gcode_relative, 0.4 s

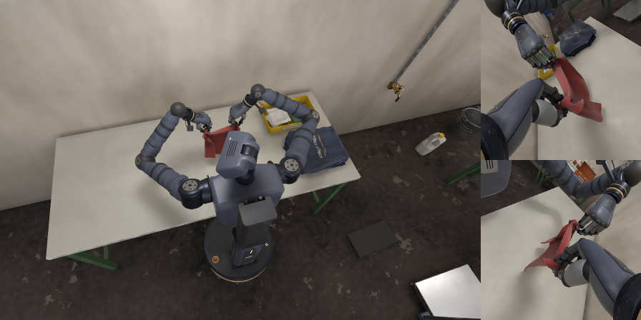R 438 -85 1089, 0 0 -100, -10 99 0, 3, tips 19 41 122, 21 59 125, 4 60 124, -13 56 122, -28 57 109. L 438 99 1089, 0 0 -100, -14 99 0, 1, tips 17 -41 123, 21 -60 126, 4 -56 124, -12 -53 121, -27 -55 109. Base. Camera -368 184 2170, 47 -18 -87, -28 -96 5

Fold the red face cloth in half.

T1 G91 G1 X4.9 Y0.6 Z-11.6 A0.1 B0.0 C-0.6 S0.0
T2 G91 G1 X4.6 Y0.1 Z-12.0 A0.0 B0.0 C0.0 S0.0
